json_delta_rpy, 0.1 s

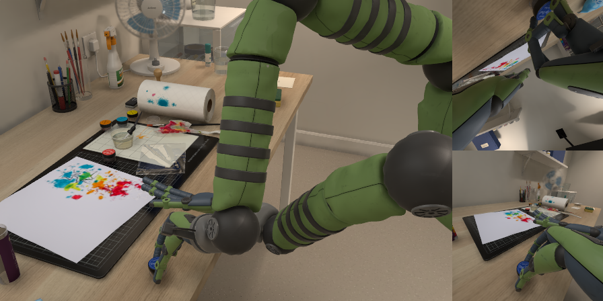R 662 -301 28, 42 -23 -88, -26 -96 13, 22, tips 15 13 147, 15 64 144, 6 36 73. L 581 -394 192, 39 -42 82, -48 67 57, 31, tips 63 -122 85, 27 -162 113, 4 -174 119. Camera 821 330 646, -37 -78 -50, -90 43 1

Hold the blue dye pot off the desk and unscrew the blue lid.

{"right": {"position": {"x": -0.7, "y": -0.4, "z": 13.0}, "rotation": {"roll": 0.0, "pitch": 0.0, "yaw": 2.4}, "grip": 0.06}}
